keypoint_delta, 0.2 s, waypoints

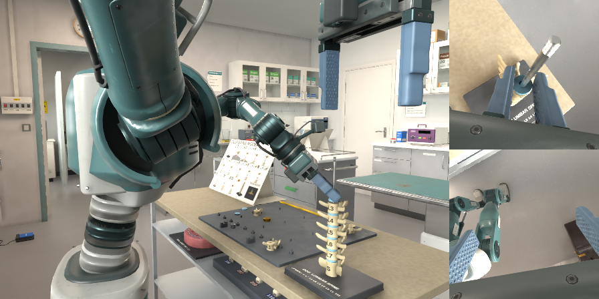R 156 -22 354, 0 100 0, 31 0 -95, 110. L 246 173 694, 68 71 -18, -25 0 -97, 22. Base. Camera 1233, 0 10 100, 100 1 0

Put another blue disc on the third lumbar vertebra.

R500500500 L500505500501500505498500496 B500500500
